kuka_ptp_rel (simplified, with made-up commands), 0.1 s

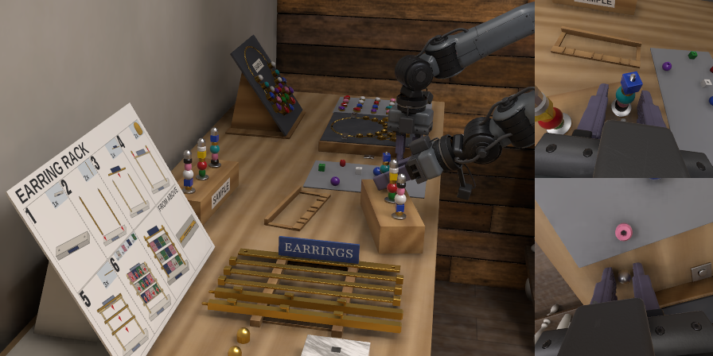R joints -35 7 4 102 -20 -66 -53, 188 -280 13, 0 0 -100, 95 -30 -1, 25. L joints -40 -6 -24 90 8 8 -17, 258 3 74, 83 -26 -50, -30 -95 0, 40. Torso joints 700. Base. Camera 364 1515 655, 8 -93 -36, -100 -9 1

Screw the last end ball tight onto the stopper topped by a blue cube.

R: PTP_REL {A1 0.02, A2 0.03, A3 -0.01, A4 -0.06, A5 0.02, A6 0.04, A7 -0.01}
R: GRIP(0.0)
L: GRIP(0.0)
